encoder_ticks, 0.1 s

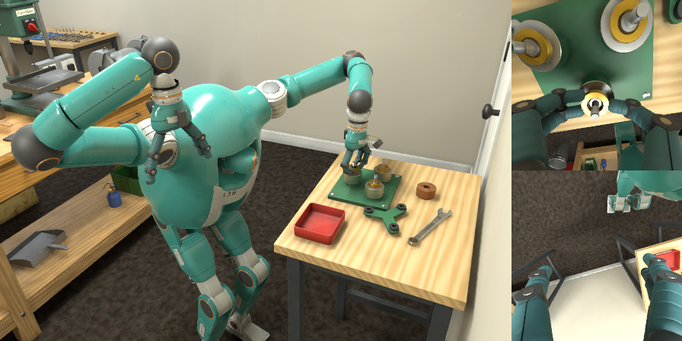R joints 170 103 -95 123 137 -115 -28, 280 -300 1161, 0 0 -100, 0 100 0, 126, tips 0 -75 146, 12 74 147, -12 74 147. L joints 99 95 -68 131 -79 85 -31, 381 285 911, -1 1 -100, -1 -100 -1, 27, tips 0 22 129, 12 -22 130, -12 -22 130. Torso joints 402. Base. Camera 957 -749 1591, -61 62 -50, 73 68 -5
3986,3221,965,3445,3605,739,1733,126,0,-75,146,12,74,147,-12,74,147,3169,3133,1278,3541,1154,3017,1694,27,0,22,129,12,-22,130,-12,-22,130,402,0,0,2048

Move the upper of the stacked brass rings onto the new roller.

3985,3220,964,3444,3605,740,1732,126,0,-75,146,12,74,147,-12,74,147,3161,3132,1274,3542,1144,3008,1696,12,0,15,125,12,-15,127,-12,-15,128,402,0,0,2048
